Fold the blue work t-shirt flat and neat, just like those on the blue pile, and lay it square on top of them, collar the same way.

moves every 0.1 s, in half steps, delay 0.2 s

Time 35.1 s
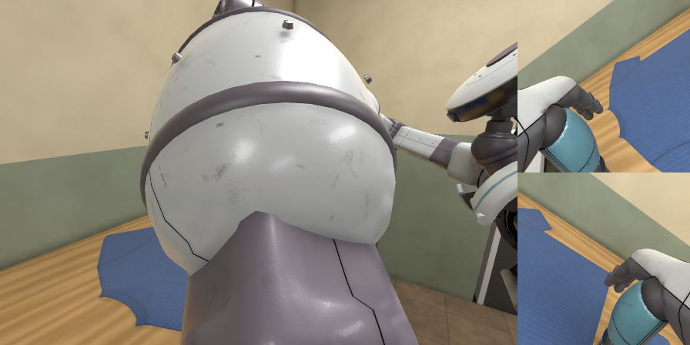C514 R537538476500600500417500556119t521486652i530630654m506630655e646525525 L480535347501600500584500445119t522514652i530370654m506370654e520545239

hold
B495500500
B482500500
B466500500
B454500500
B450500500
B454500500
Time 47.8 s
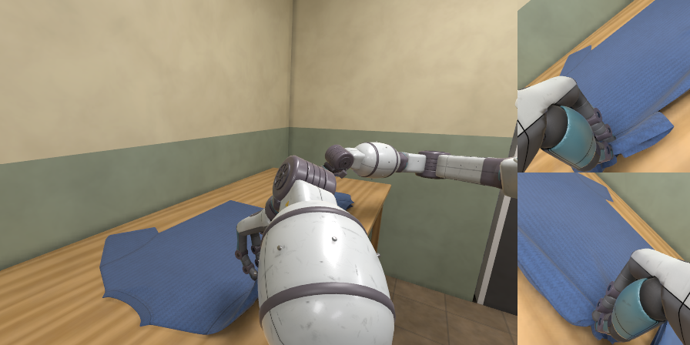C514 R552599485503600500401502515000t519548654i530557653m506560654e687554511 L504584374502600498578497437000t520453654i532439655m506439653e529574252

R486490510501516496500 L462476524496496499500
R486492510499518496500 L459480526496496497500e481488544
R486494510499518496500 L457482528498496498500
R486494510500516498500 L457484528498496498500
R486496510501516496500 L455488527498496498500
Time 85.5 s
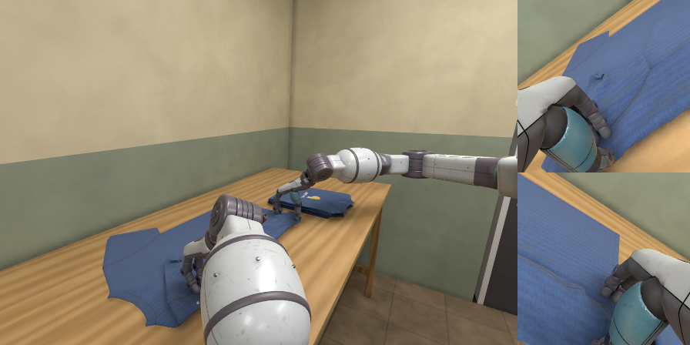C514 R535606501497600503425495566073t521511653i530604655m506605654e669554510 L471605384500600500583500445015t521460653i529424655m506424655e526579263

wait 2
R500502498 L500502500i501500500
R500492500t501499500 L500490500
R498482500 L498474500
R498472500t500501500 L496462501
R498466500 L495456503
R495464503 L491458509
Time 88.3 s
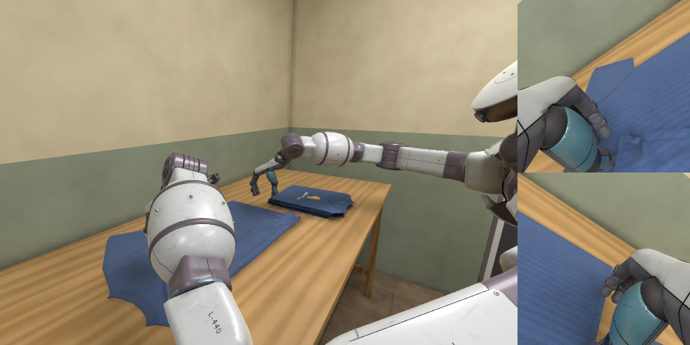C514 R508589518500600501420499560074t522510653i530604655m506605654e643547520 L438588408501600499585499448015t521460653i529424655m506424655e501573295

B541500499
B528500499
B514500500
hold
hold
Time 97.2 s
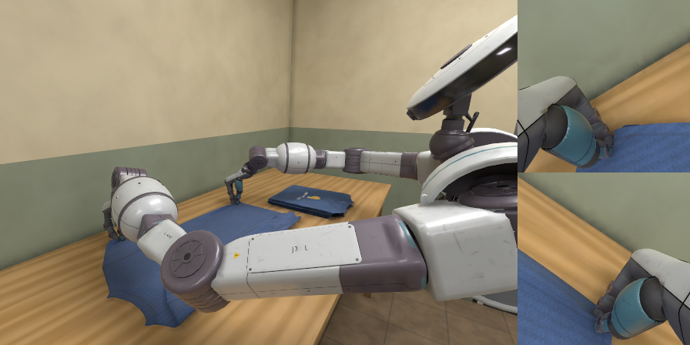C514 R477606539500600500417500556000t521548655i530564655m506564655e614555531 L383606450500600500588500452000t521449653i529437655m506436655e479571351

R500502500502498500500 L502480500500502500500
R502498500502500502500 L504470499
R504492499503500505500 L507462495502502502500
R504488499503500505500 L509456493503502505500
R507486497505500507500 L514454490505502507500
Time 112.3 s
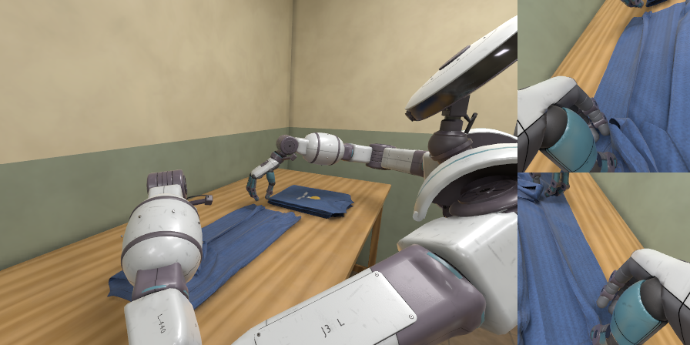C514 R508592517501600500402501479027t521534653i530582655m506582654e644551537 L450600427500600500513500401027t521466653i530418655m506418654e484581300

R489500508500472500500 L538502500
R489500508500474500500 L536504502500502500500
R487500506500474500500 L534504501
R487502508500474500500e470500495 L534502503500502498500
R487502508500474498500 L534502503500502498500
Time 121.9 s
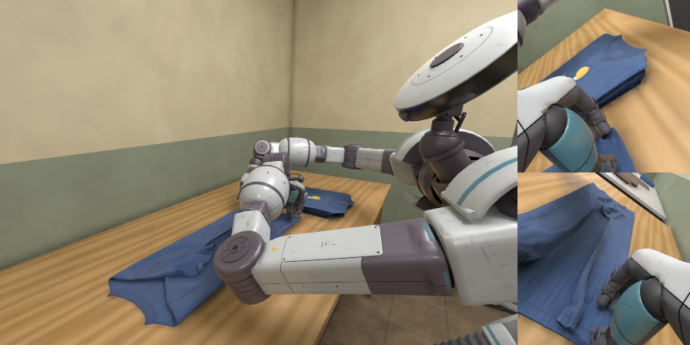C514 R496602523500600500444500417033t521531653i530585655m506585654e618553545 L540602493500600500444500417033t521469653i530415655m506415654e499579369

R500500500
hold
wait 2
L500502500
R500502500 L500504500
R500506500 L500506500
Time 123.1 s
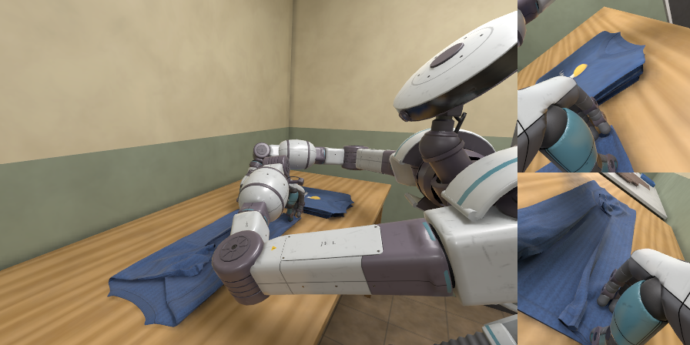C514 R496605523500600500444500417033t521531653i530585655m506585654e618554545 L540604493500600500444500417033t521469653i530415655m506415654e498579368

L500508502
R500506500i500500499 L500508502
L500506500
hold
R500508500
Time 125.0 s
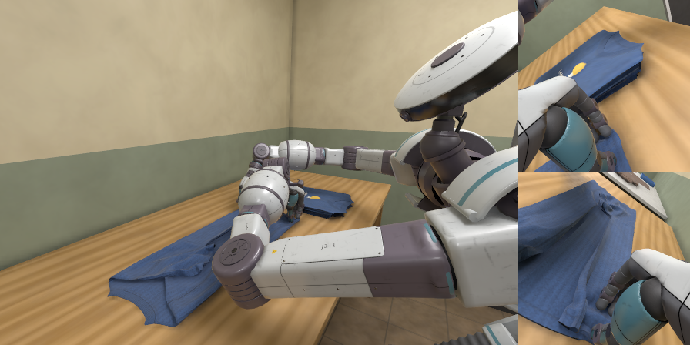C514 R495605522500600500444500417020t521536653i530577655m506577654e617554545 L539606492500600501444501417022t521464653i530422655m506421654e498580366

R495508495t500506500i500493499m500495500 L493508495t500496500i500505500m500504501
R495508495t500506500i500494500m500495500 L495506495t500496500m500504501
R495508495t500507499i500494500m500495500 L495508495t500495500i500504500m500498501
R497508495t500502499i500494499m500495500 L495508495t500495500i500506500
R496508497i500494499m500495500 L495508495t500494500i500506500
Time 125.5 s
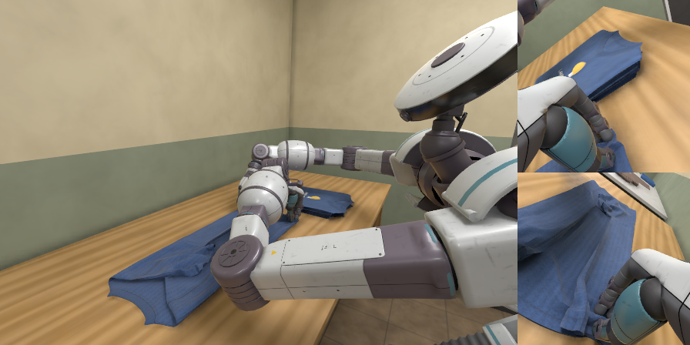C514 R494605520500600500444500417006t521541654i530567655m506569654e616555545 L538605491500600501444501417010t521459653i530430655m506427654e498580365

R496508499t501502499m500495500 Lt500493499i500506499
Rt501506499i500497499m500499500 L496508497t500493499i500507499
Rt502514497i499494498m500498498 Lt500496499i500504499
Rt502520494i499490496m500496497 Lt501490497i499507497m500503499
Rt502523493i499488495m500495497 L498508500t502483494i499511495m500506498
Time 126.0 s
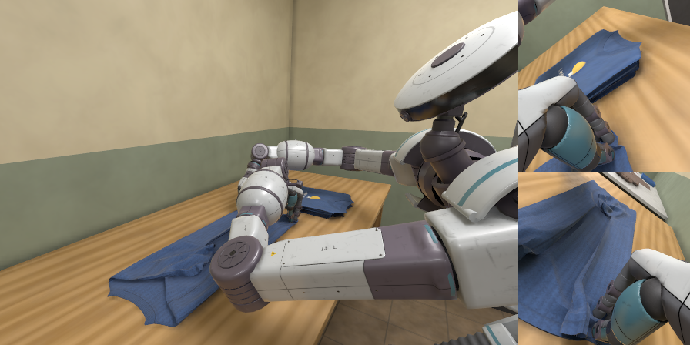C514 R493605519500600500444500417003t521539654i530562655m506563655e615555545 L538605490500600501444501417005t521455654i530434655m506424654e498581364

Lt502480493i499513495m500506498
Rm501495498 L498506500
Lt502483494
hold
hold
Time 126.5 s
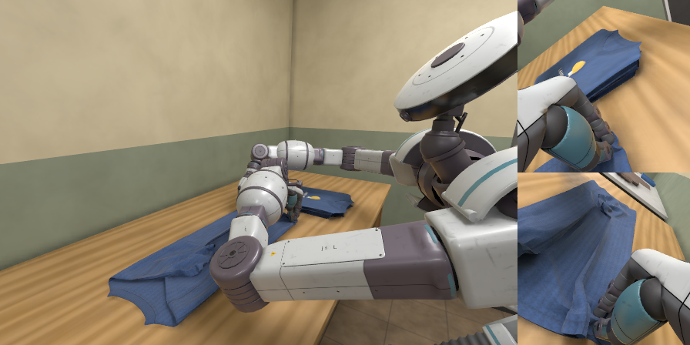C514 R493605519500600500444500417001t520542654i529563655m505564654e615555545 L538606490500600501444500417000t521451653i530436655m506428653e498580364

hold
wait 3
R500502502 L498498500
R500494500 L498492500498502500500
R498482500 L498482500
R496472497 L498470498
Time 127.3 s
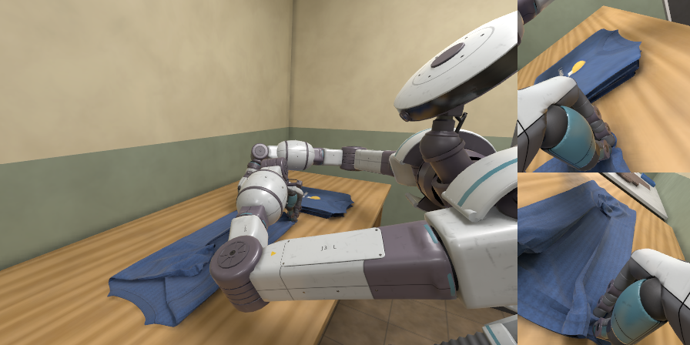C514 R493605519500600500444500417001t520542654i529563655m506564654e615555545 L538605490500600500444500417000t519448652i530438654m505428653e498580365

R497462495 L497462493
R495458491 L494458489
R492452487 L490452486
R489446482500500498500 L488446484
R485442479e476482498 L485442479
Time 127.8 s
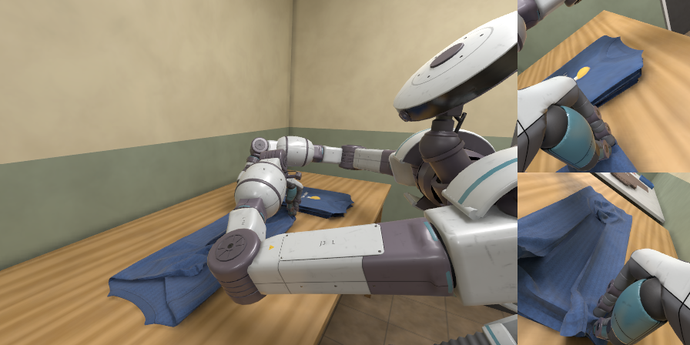C514 R493597518500600500444500417001t520542654i529563655m506564654e614553545 L537597489500600500443500418000t519448652i530438654m506428653e496576365

R484442475 L484442475e484464485
R480440471 L482442471
R479442468 L479442468
R475444464502500500500 L475446466500500498500
R476446462502500498500 L474446461502500498500
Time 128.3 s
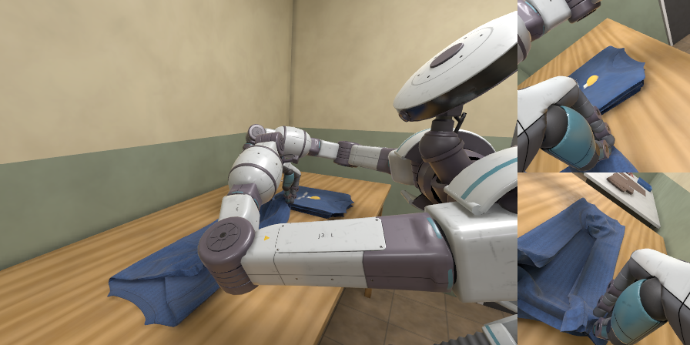C514 R489581512501600500444500417001t520542654i529563655m506564654e608549544 L533581482500600500443500418000t519448652i530438654m506428653e492568361

R472446457502500498500 L472446457502500498500
R471448455502500498500 L471448455503500496500
R467450452505500497500e448478484 L467452452505500497500
R465454450505500497500e442474481 L465456450505500497500
R464456446505500497500e441476478 L464458446505500495500
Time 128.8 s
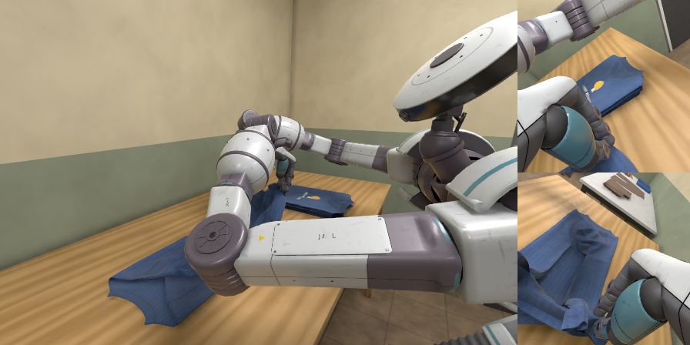C514 R482566501501600502444502417001t520542654i529563655m506564654e596546541 L526566472502600502443503418000t519448652i530438654m506428653e489563353

R464462444507500497500e439480476 L462462443507500495500
R462464443507500497500e439476474 L460464443507500495500
R464468446505500497500e442476472 L464468446505500495500
R479480466e464484482 L477480466503500496500
R494494489 L494494489
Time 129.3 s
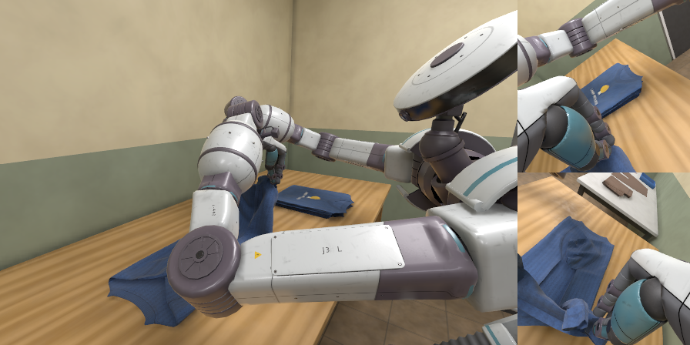C514 R472555487505600507444508418001t520542654i529563655m506564654e580539535 L516555457506599509444511418000t519448652i530438654m506428653e486562338

hold
hold
hold
hold
R499498496 L498500498
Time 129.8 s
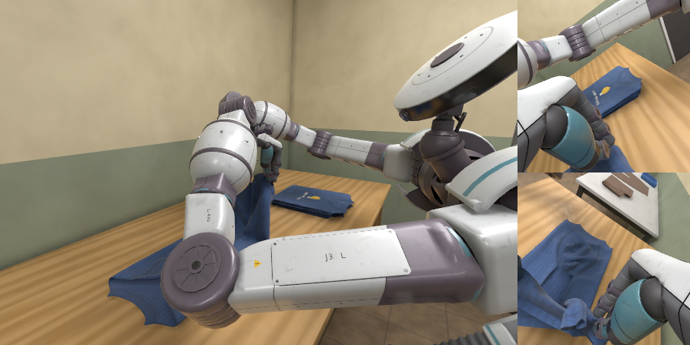C514 R469552483506600508444510418001t520542654i529563655m506564654e575537533 L514552453507599510444513418000t519448652i530438654m506428653e486563334

R499500496 L498500498
R498500498
hold
hold
hold
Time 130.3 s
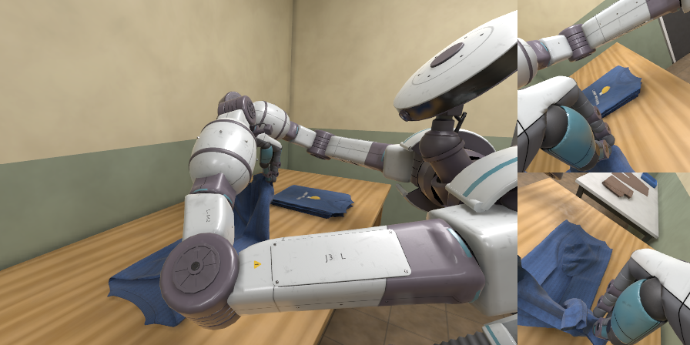C514 R469552482506600508444510418001t520542654i529563655m506564654e575538533 L513552452507599510444512418000t519448652i530438654m506428653e486563334

hold
R492490489502500498500 L492490487502498498500
R483480477504500499500 L484482473507498495500
R474478459507500497500 L474478457509500493500
R468480446507498497500 L466480446507500495500e500508447
R462482443507498495500 L463484441507500495500e501510441
R462486445507500495500 L463488441509500493500e505518444
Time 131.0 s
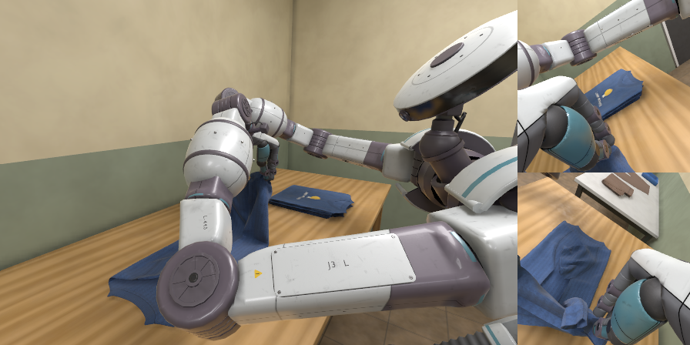C514 R466549477507599510444512418001t520542654i529563655m506564654e569535529 L510549447510598514445517418000t519448652i530438654m506428653e486564329

R462490443509500497500 L462492443509500493500e508524449
R462494443509500497500 L462494443509500493500e508520447
R464496444507500497500 L465498442507500493500
R464502444507500495500e451480454 L463500441507500493500
R462504445507500495500e455480452 L463506441509500493500
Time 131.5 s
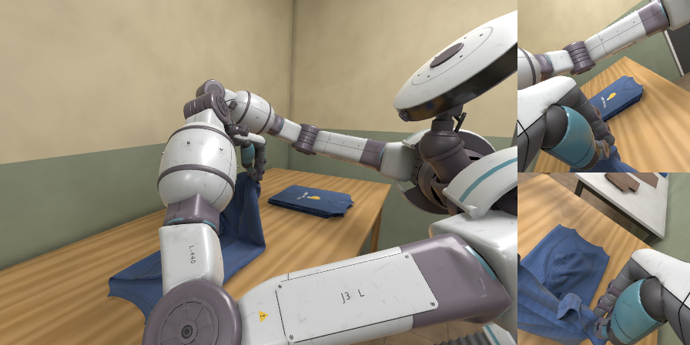C514 R456546462511598517445520419001t520542654i529563655m506564654e554530518 L501546432515596523446527420000t519448652i530438654m506428653e488569313

R462508445507500497500e457484453 L462510443509500493500
R464512444507500497500 L464512444509500493500
R466516446509500495500 L464516444507500493500
R464518448509500497500 L464518446507500493500
R464522448507500497500 L466522448507502493500
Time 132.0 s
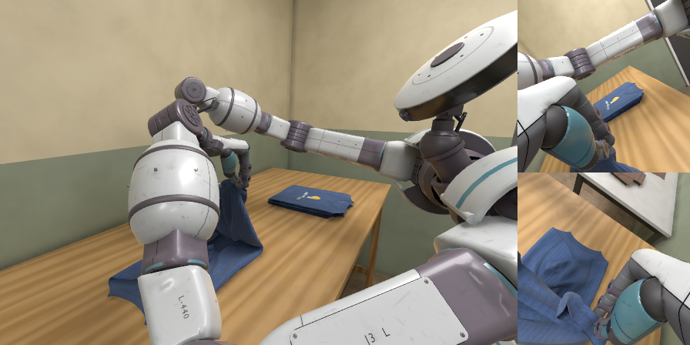C514 R446547447516596523446528420001t521542654i529563655m506564654e541525505 L491547416521593531448538423000t519448652i530438654m506428653e492577299

R467524450507500497500 L468526448507502495500
R467528452507500497500e466496448 L468528448509500495500
R469532453507500497500e468496448 L467532450509500493500
R471532453507500497500 L469534453507500493500
R471536455507500497500 L471536455507500495500
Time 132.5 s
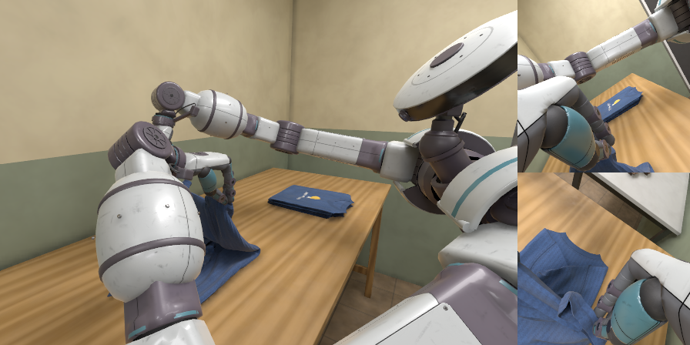C514 R436554434520594529448535422001t520542654i529563655m506564654e531525490 L482553401526588539450547427000t519448652i530438654m506428653e498585288

R472538457505500497500 L472540457507500495500e523520469
R474542459505500497500 L474542461505500495500
R476542462504500499500 L474544461505500497500
R477544464504500499500 L475546464505500497500
R479546468504500499500 L477546466505500497500
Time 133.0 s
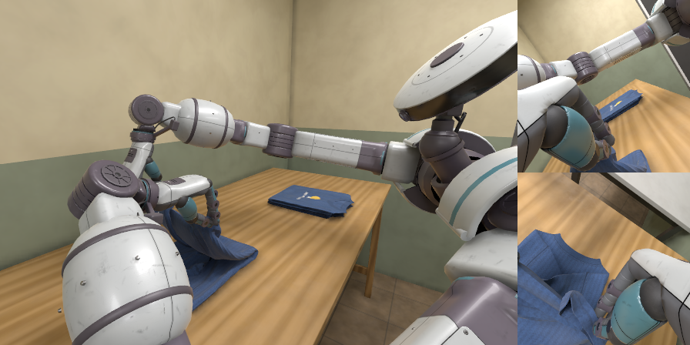C514 R429564422524591534449541425001t520542654i529563655m506564654e523527475 L474564389531584545453555431000t519448652i530438654m506428653e505591280

R480548471504500499500 L481548469505500497500
R482550473504498499500e484512461 L482548473505500497500
R484550475504498499500 L482550475
R485548477 L485550477502500498500e514512488
R487550480502500500500 L487550480
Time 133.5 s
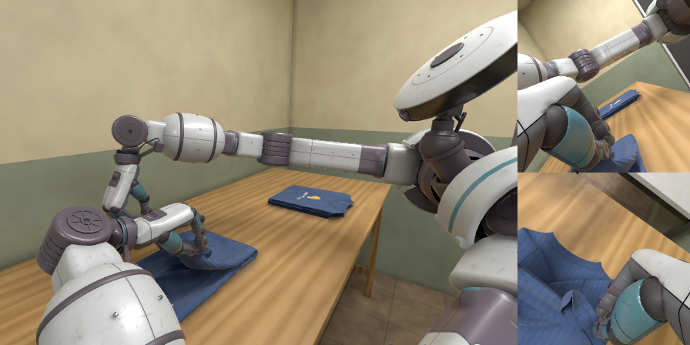C514 R423577413526589538450546426001t521542654i529563655m506564654e518531463 L468576380533580550455560434000t519448652i530438654m506428653e511598276

R488550484 L490552484500500498500
R492550487 L492550489
R493546491500500500500 L493548491
R495540493 L495540493
R497532493 L497532495
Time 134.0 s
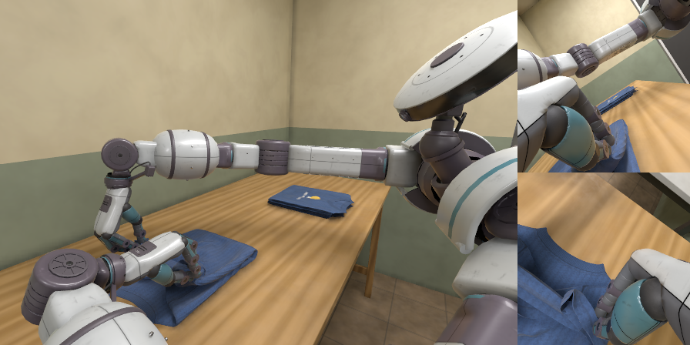C514 R420590408526588539451547427001t521542654i529563655m506564654e515538456 L465590375535579551456562435000t519448652i530438654m506428653e516603274

R499524496 L498524498
R500518500 L500516498
R500510500 L502514500
hold
hold
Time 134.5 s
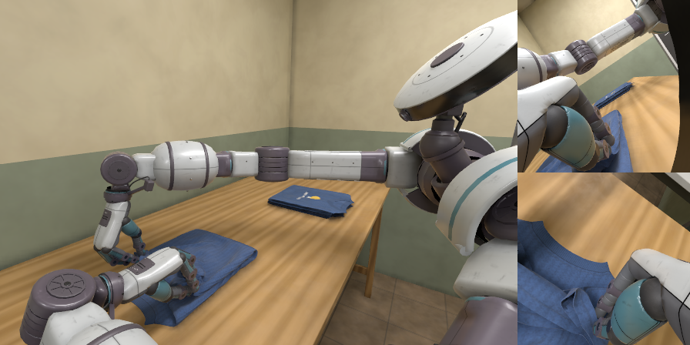C514 R419598407526588539451547427001t521542654i529563655m506564654e515542454 L464598374534579551456561434000t519448652i530438654m506428653e517605273

L500508500
hold
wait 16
Le499496494
L500508500502502498500e495476479
Le491456466
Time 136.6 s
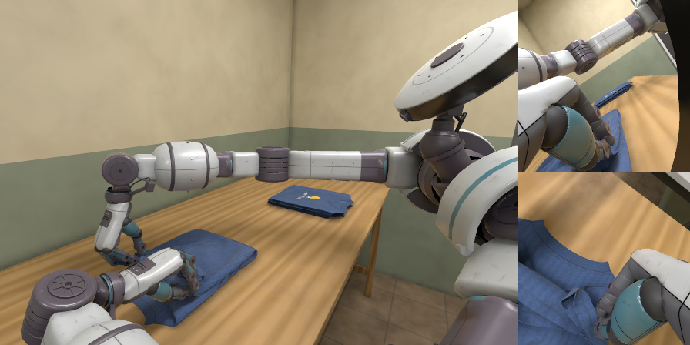C514 R419598407526588539451547427001t520542654i529563655m506564654e515542454 L464598374534579551456561434000t519448652i530438654m506428653e517605273

L498500498500500500500e488446462
L502500500e490446462
Le489446466
Le491446470
Le490448474
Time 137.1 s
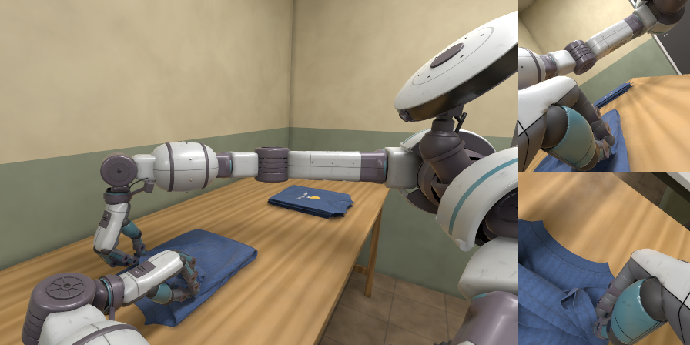C514 R419599407526588539451547427001t521542654i529563655m506564654e515542454 L464599374535579551456562435000t519448652i530438654m506428653e515594265

L500502500e490448476
L502502500e489448480
Le491448482
Le490450486
Le492458489
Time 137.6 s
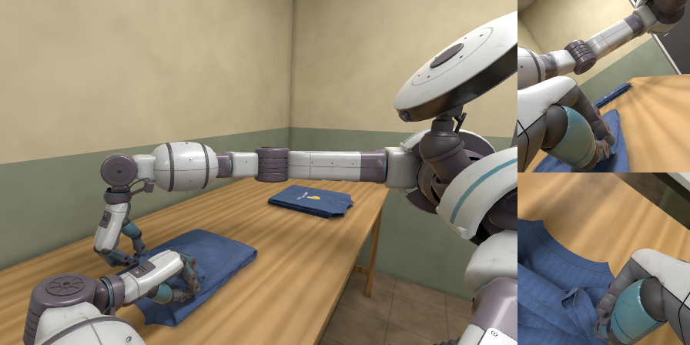C514 R419599407526588539451547427001t521542654i529563655m506564654e515542454 L464599374535579551456562435000t519448652i530438654m506428653e512580259

hold
hold
hold
hold
R500500500t502519494i500488495m500496497 L500500498t504488496i499509496
R500498500t502510497i500498499m500503499 L500498498498500502500t503498498i500498499m500497500
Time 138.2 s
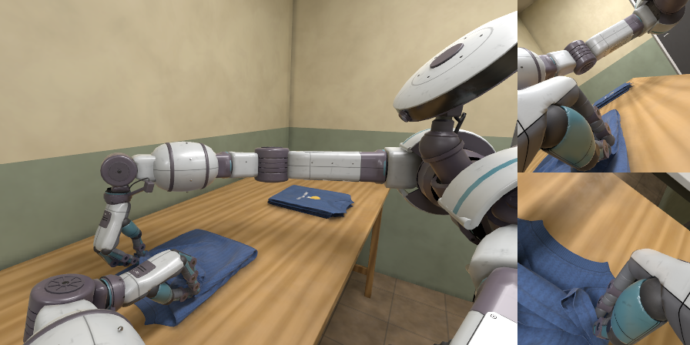C514 R419599407526588539451547427001t521542654i529563655m506564654e515543454 L464599374535579551456562435000t519448652i530438654m506428653e510572256

R500496498498500500500t501497499i500514502m500513500 L500498500495500503500t503513501i500486500m500491501
R500496498498500502500t501489500i500521500m500517500e501492506 L500498500495500503500t502521502i500480500m500488501
R498498500498500502500t500486500i500520499m500516500 L500498500493500503500t501520502m500490501
R498498500495500503500t500491500i500511498 L498498498493500505500t500511501i500490501
R498500498495500503500i500504500 L498498498493500507500i500496500m500499500
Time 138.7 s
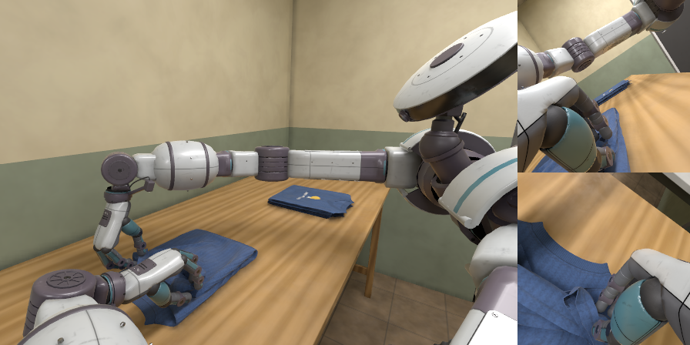C514 R419598407526589538450546426022t522536653i530578655m506579654e515542455 L464598374533581549455559433022t521463653i530422654m505418654e510571256

R500500500495500503500 L498498498491500507500
R500500498493500503500 L498498498489500508500
R498500498491500505500 L498498498486500510500
R495502495489500508500 L496498497482500511500e492470501
R495502493487500508500 L497498495480500513500
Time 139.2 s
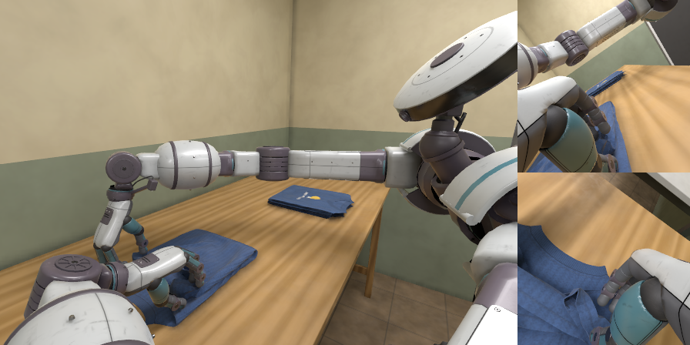C514 R419598406523591534449541424034t521531653i530585655m506585654e516542458 L464598373528587541451550428034t521470653i530415654m505415654e510567256

R495502493486502510500 L497500495477500515500
R495502491486500510500 L495502493477500517500
R493502491486500510500 L493498493479500515500
R492500489487500508500 L493498491482500511500
R490500486487500508500 L494500489486500510500
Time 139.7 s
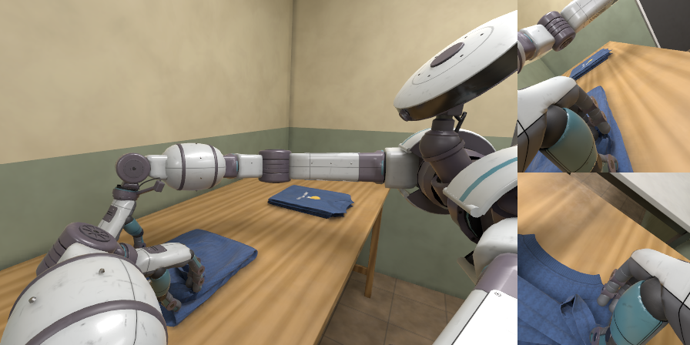C514 R417598403515596522446527420034t521531653i530585655m506585654e518546465 L462599371515596523446528420034t521470653i530415654m505415654e507560256

R488500484489500506500 L490498486489500508500
R489500482489500506500 L487498482489500506500
R485498477489500506500 L485498479491498507500e499480496
R485498479491500507500 L487498480491498507500
R487498480493500507500 L487496480491498507500
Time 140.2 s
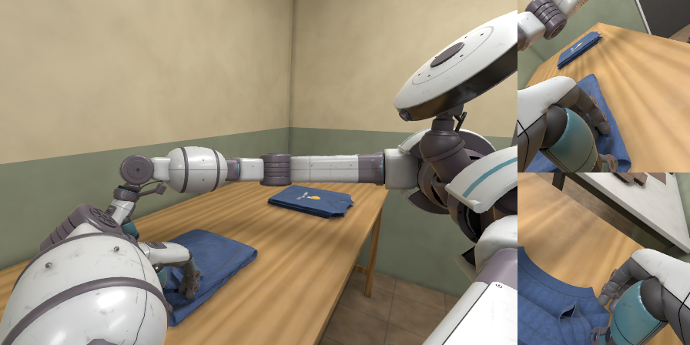C514 R413598398508599511445514418034t521531653i530585655m506585654e519550467 L459598366508599511445513418034t521470653i530415654m505415654e506556256

R490496484493500505500 L489496482493496505500
R494496489493500505500 L490496486493496503500
R497492493493500505500e501498508 L493494491495496503500
R500490500495500503500 L495488495495494503500
R502482500495500503500 L495482495495492503500
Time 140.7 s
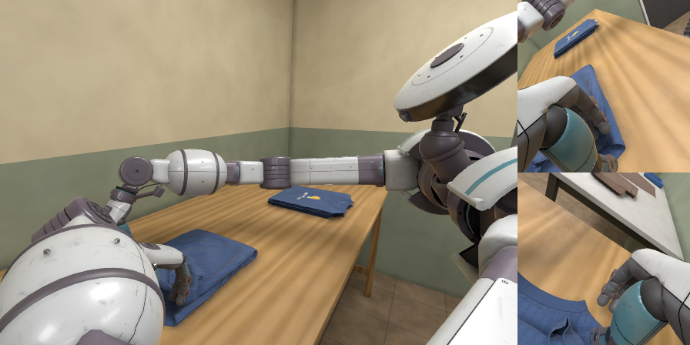C514 R410597394503600504444505417034t521531653i530585655m506585654e519553466 L456597361503600504447505415034t521470653i530415654m505415654e507552255

R504478501 L495476495496490501500
R502472500498500502500 L494472497498488502500
R502468498498500502500 L496468497498488502500
R504464499498500502500 L496464499498486502500
R502464498 L496464499498486502500
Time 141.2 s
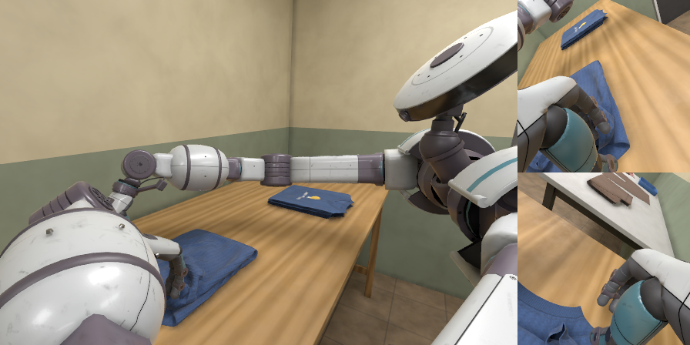C514 R411591393501600501444501417034t521531653i530585655m506585654e520551468 L454591360501600501455501411034t521470653i530415654m505415654e508550253

R500478500 L498478500500490500500
R500494498
hold
hold
hold
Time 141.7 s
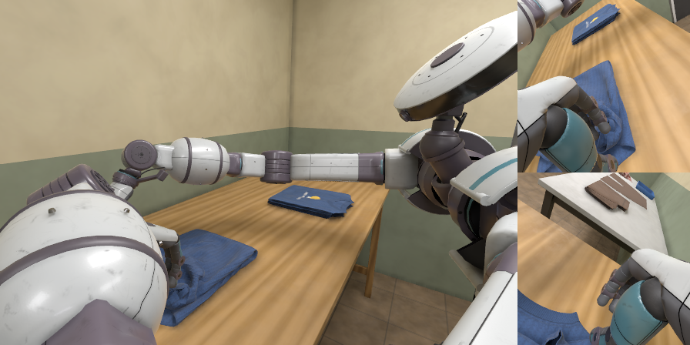C514 R411585393500600500444500417034t521531653i530585655m506585654e520549469 L454585360500600500463500407034t521470653i530415654m505415654e508547252

hold
R502498502 L502498502
hold
R502500502
hold
hold
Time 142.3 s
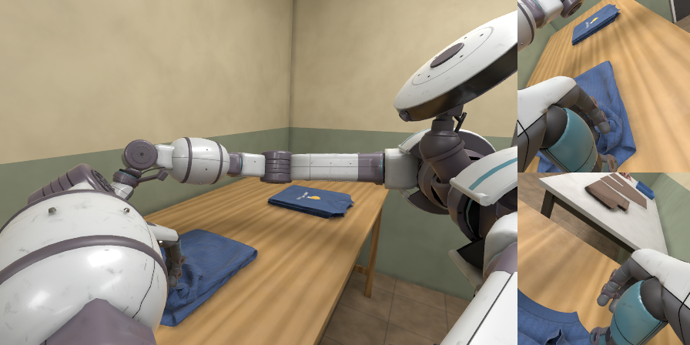C514 R411585393500600500444500417034t521531653i530585655m506585654e520549469 L454585360500600500463500407034t521470653i530415654m505415654e508547252

hold
R503496507t500501500i500498499m500501500 L505498507500496500500t500497499e500490498
R506492513t500505499i500495499m500499500 L508492513500490500500t501493499i500502500m500501500
R509490518t500502500i500498500m500499500 L512488516500486500500t500498500i500501500
R513488520t500502500m500500501e510492524 L513488518500484500500t500498500
R513488522t500507499i500496499m500498500e510494524 L515488521500484500500t500502500m500501500
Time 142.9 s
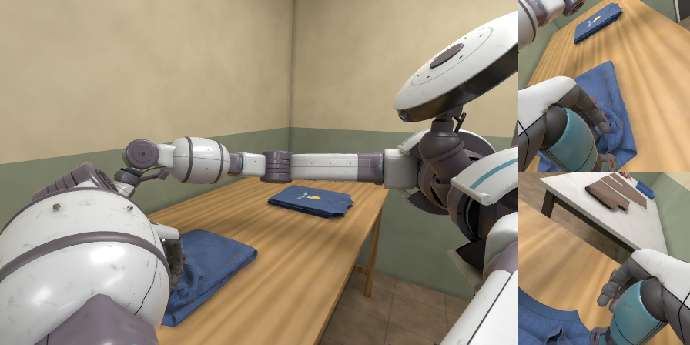C514 R412585395500600501444500417032t521532653i530583654m506585654e521549471 L455585361500600500466500406031t521467653i530416654m505415654e508546252

R513486522t500499500i500501500m500499500e510494524 L515486523500482502500
R514488525m500499500e512496526 L517486523500478500500
R516486527t500496501e514496529 L518484525502476500500
R518486529e516500529 L520482527502476500500
R519486531498500500500e517496533 L522484530500476500500
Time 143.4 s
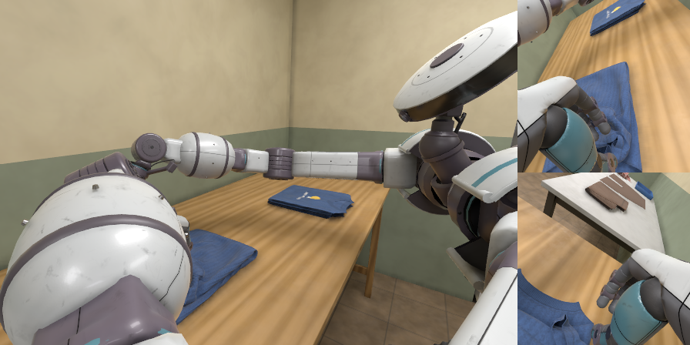C514 R416581401500600500444500417028t521534653i530582654m506584654e523547478 L459581367500600499483499402030t522467653i530416654m505417654e509544250

R519486533e517496533 L523486532500474500500
R521488536 L523490534502472500500
R523492536 L525492536502470502500
R523494536 L525494536500468502500
R524496540 L526496539500468500500
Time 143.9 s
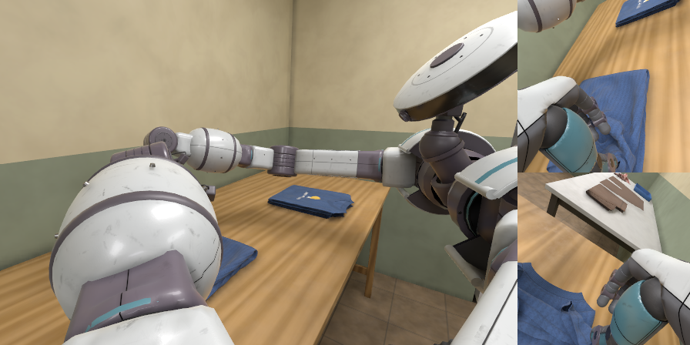C514 R421577410500600500444500417030t521533653i530583655m506584655e528547487 L464577376501600500507500400030t522467653i530416654m505417654e510540250

R526498541 L528500539502468500500
R526500541 L528502539500466500500e487486516
R524500540 L528500541500466500500e482484525
R526500541 L528500543500466500500e479484527
R526502543 L528500543502466500500
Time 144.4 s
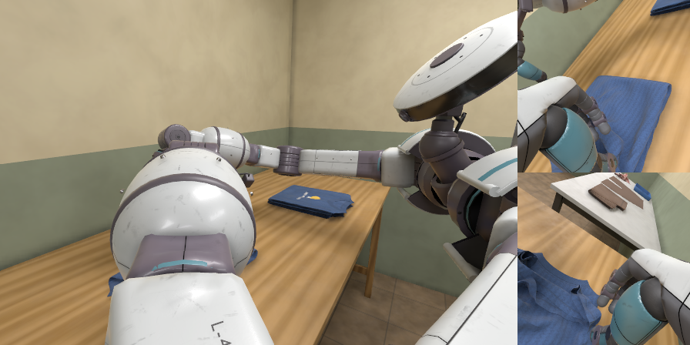C514 R428577420500600500444500417030t521533653i530583655m506584655e535549497 L471577386500600499538499407030t522467653i530416654m505417654e507537253

R526502543e529498535 L528500543500466500500
R526500543 L530502541500466500500
R526500543 L528500541500466502500
R526502541 L528498541500466502500
R526502539 L526500541500466500500e468486562
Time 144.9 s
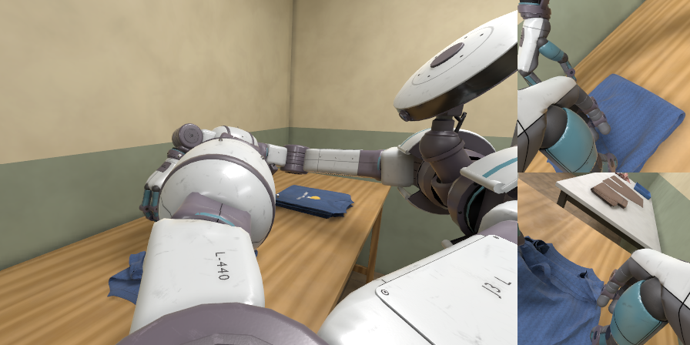C514 R435576432500600500444500417030t521533653i530583655m506584655e542549506 L479577398501600500565499424030t522467653i530416654m505417654e500534263

R526500541 L526500541500468500500e470482564
R524500538 L526502539500470500500e472484573
R523498536 L524500538500470502500
R523504534 L523502536500470502500
R521504534 L523502534500472500500
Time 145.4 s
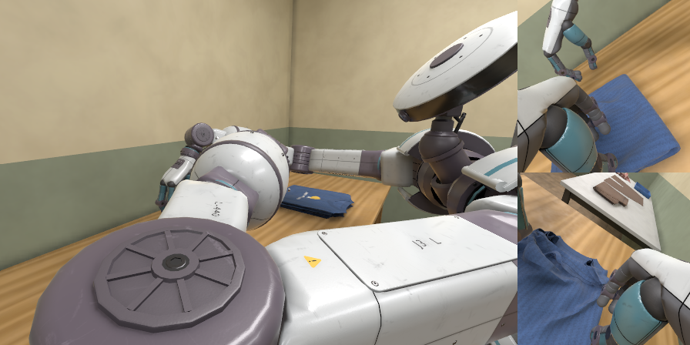C514 R442577443500600500444500417030t521533653i530583655m506584655e550550514 L486577409501600500586500448030t522467653i530416654m505417654e492530281

R519502531 L521502534498474500500
R520502529e523496520 L519500531498476500500e485486569
R518502529 L518500529500478500500e488486561
R516500527 L518502525500480500500
R515500521 L517504523498482500500
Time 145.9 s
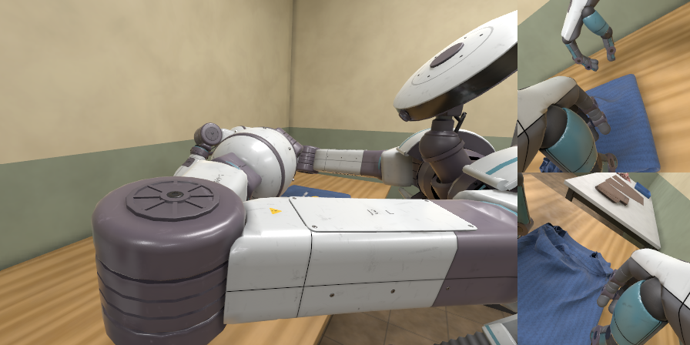C514 R448577451500600500444500417030t521533653i530583655m506584655e557551520 L492577418501600500596500472030t522467653i530416654m505417654e486528300

R515502521 L513504520498482502500
R513502518 L511502520500484502500e497486546
R510502516 L512500516500488500500e499478532
R505500509 L507498509e501480518
L502500502500498500500
